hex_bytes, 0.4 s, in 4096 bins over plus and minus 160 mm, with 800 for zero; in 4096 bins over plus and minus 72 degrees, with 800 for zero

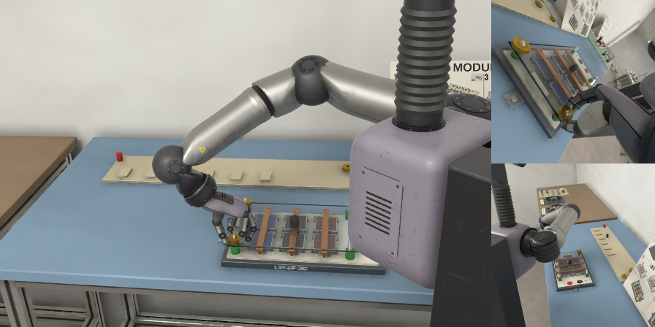R -51 640 955, 3 100 0, 100 -3 5, 17, tips 10 22 104, 20 53 106, 5 52 104, -8 36 47. Base. Camera 694, -2 45 89, 100 5 0

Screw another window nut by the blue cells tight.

7F67ED8088017D8D64F728008008008008008008008008008008117F0800800800
